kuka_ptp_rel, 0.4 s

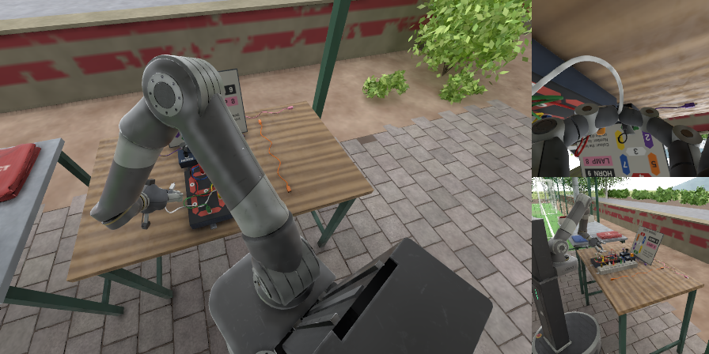R joints 6 38 44 121 -109 76 38, 583 111 873, 49 -46 -74, 75 65 10, 0, tips 0 -14 159, 30 126 155, 0 7 161, -30 127 155. Torso joints 697. Base. Head -41 53. Camera -4 109 1558, 46 -39 -80, -65 -76 0

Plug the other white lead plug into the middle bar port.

PTP_REL {A1 2.89, A2 -0.10, A3 0.11, A4 7.48, A5 -15.66, A6 -13.08, A7 1.70}
